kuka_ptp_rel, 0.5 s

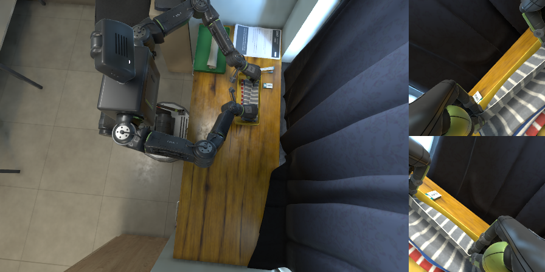R joints 92 13 -118 85 -143 48 -81, 595 24 812, 17 14 -98, 97 13 19, 0, tips 14 42 124, 21 49 125, 3 52 127, -12 47 122, -27 49 109. L joints 89 45 -112 94 34 -40 70, 607 209 815, 22 4 -97, -96 21 -20, 0, tips 14 -43 124, 21 -52 126, 4 -49 124, -13 -46 122, -28 -49 110. Torso joints 355. Base. Camera 367 -360 1922, -2 20 -98, 100 8 0

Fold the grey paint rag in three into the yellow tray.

R: PTP_REL {A1 -1.28, A2 0.62, A3 -0.02, A4 2.49, A5 -5.39, A6 2.34, A7 3.71}
L: PTP_REL {A1 -2.35, A2 1.38, A3 1.35, A4 2.40, A5 -6.19, A6 -1.06, A7 3.67}
